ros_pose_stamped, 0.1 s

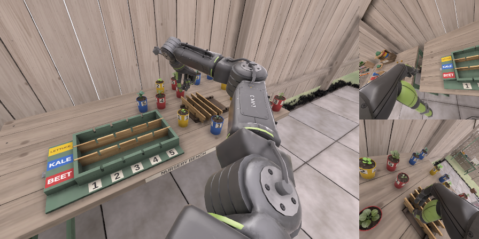R 416 -683 933, 3 6 -100, -14 -99 -6, 15, tips 15 32 125, 23 62 126, 6 62 125, -10 40 66, -22 39 60. L 426 -30 1124, 0 0 -100, -100 0 0, 96, tips 15 12 123, 21 -106 124, 4 -106 125, -13 -107 122, -28 -104 102. Base. Head -59 38. Camera 67 -77 1288, 41 -67 -61, -85 -52 0
right_pose: {position: {x: 0.4163, y: -0.6832, z: 0.9326}, orientation: {x: -0.997, y: 0.073, z: -0.012, w: 0.031}}
right_gripper: {position: 0.0146}
right_thumb: {thumb_x: 0.0155, thumb_y: 0.0322, thumb_z: 0.1247}
right_index: {index_x: 0.0233, index_y: 0.0619, index_z: 0.1258}
right_middle: {middle_x: 0.0062, middle_y: 0.0616, middle_z: 0.1254}
right_ring: {ring_x: -0.0099, ring_y: 0.0400, ring_z: 0.0663}
right_little: {little_x: -0.0215, little_y: 0.0391, little_z: 0.0598}
left_pose: {position: {x: 0.4262, y: -0.0302, z: 1.1236}, orientation: {x: 0.708, y: -0.707, z: -0.001, w: 0.000}}
left_gripper: {position: 0.0960}
left_thumb: {thumb_x: 0.0151, thumb_y: 0.0120, thumb_z: 0.1231}
left_index: {index_x: 0.0211, index_y: -0.1057, index_z: 0.1242}
left_middle: {middle_x: 0.0040, middle_y: -0.1062, middle_z: 0.1253}
left_ring: {ring_x: -0.0125, ring_y: -0.1069, ring_z: 0.1215}
left_little: {little_x: -0.0281, little_y: -0.1044, little_z: 0.1022}
base: {forward: 0.0000, left: 0.0000, turn_left: 0.000}
head: {pan: -1.025, tilt: 0.659}

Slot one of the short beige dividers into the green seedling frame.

right_pose: {position: {x: 0.3763, y: -0.7092, z: 0.9319}, orientation: {x: -0.988, y: 0.151, z: -0.015, w: 0.036}}
right_gripper: {position: 0.0145}
right_thumb: {thumb_x: 0.0154, thumb_y: 0.0322, thumb_z: 0.1247}
right_index: {index_x: 0.0233, index_y: 0.0618, index_z: 0.1258}
right_middle: {middle_x: 0.0062, middle_y: 0.0615, middle_z: 0.1254}
right_ring: {ring_x: -0.0097, ring_y: 0.0401, ring_z: 0.0667}
right_little: {little_x: -0.0204, little_y: 0.0392, little_z: 0.0598}
left_pose: {position: {x: 0.4260, y: -0.0301, z: 1.1238}, orientation: {x: 0.708, y: -0.707, z: -0.001, w: 0.000}}
base: {forward: 0.0000, left: -0.0001, turn_left: 0.000}
